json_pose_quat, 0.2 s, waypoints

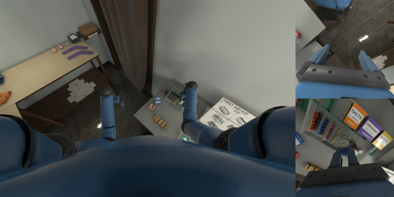R 509 -345 108, 0 0 -100, 3 -100 0, 21. L 435 246 196, 4 1 -100, 0 100 1, 94. Base. Camera 94 -3 938, 47 -1 -88, -3 -100 0
{"right": {"position": [0.509, -0.345, 0.108], "rotation": [0.000, 1.000, 0.017, -0.002], "gripper": 0.021}, "left": {"position": [0.435, 0.246, 0.196], "rotation": [0.019, 0.000, 1.000, 0.004], "gripper": 0.094}, "base": [0.000, 0.000, 0.000]}

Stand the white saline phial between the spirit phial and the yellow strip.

{"right": {"position": [0.509, -0.345, 0.100], "rotation": [0.001, 1.000, 0.017, 0.000], "gripper": 0.016}, "left": {"position": [0.435, 0.247, 0.196]}}
